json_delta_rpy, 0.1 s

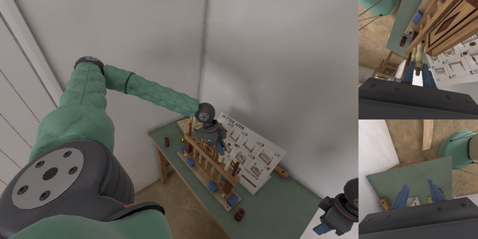R 601 -125 242, 0 0 -100, -99 12 0, 50. L 574 270 301, 16 -51 -85, 95 30 0, 21. Base. Camera 120 67 840, 53 59 -61, 74 -67 0

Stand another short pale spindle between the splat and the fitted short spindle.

{"right": {"position": {"x": 0.3, "y": -0.1, "z": -0.2}}, "left": {"position": {"x": -0.1, "y": 0.0, "z": -0.4}, "grip": 0.00}}
